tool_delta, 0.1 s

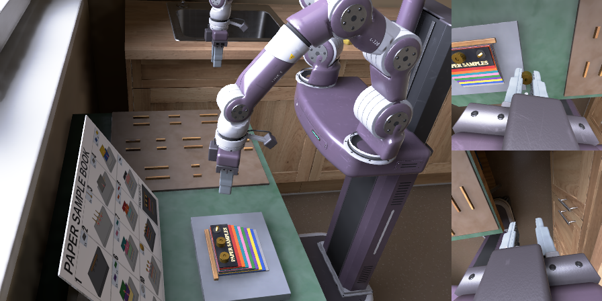R 18 613 1388, 0 100 -1, -19 1 98, 32. L 54 643 750, 0 100 1, 10 -1 100, 18. Base. Camera 1555, 5 59 81, 100 -8 0

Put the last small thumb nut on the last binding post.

R500500500 L502445493501501480482 B500500500
